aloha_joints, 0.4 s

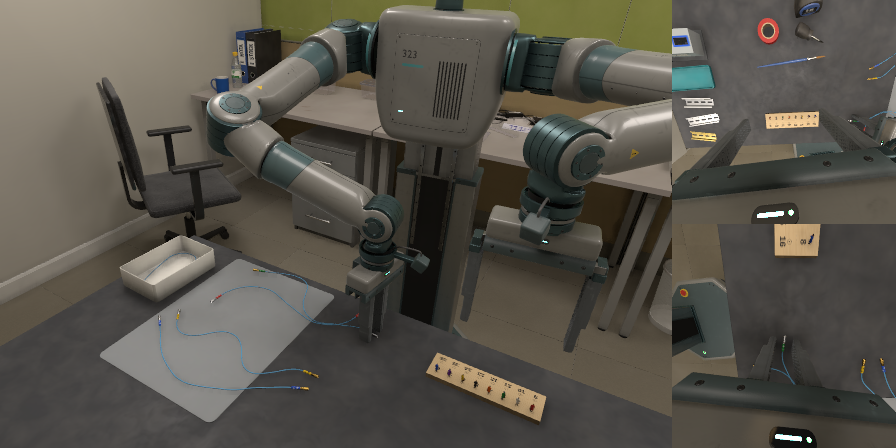R joints 79 11 -109 98 -105 71 -165, 514 28 10, 0 0 -100, 97 -24 0, 30. L joints 97 45 -101 96 95 -83 50, 640 281 222, 0 0 -100, 0 -100 0, 128. Torso joints 768. Camera 1211 253 659, -80 -36 -49, -42 91 2
[1.701, 0.779, -1.763, 1.672, 1.651, -1.456, 0.878, 1.00, 1.374, 0.188, -1.900, 1.710, -1.830, 1.246, -2.875, 0.23, 0.768]

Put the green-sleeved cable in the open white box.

[1.701, 0.779, -1.763, 1.671, 1.651, -1.456, 0.878, 1.00, 1.373, 0.186, -1.901, 1.706, -1.827, 1.246, -2.886, 0.00, 0.768]
